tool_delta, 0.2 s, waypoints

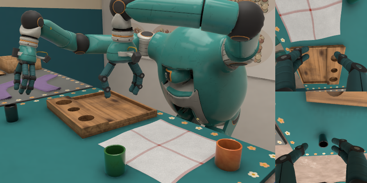R -407 233 835, -19 96 -22, 69 -3 -73, 63, tips 0 -44 146, 12 36 147, -12 36 147. L -48 204 700, -5 100 9, -86 0 -51, 67, tips 0 44 146, 12 -40 147, -12 -40 147. Base. Camera 341, 0 28 96, 100 0 0

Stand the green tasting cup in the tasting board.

R471511518500498501492t500506500i500497499m500497499 L528516505496498467491t500497500i500504500m500504500 B500500500
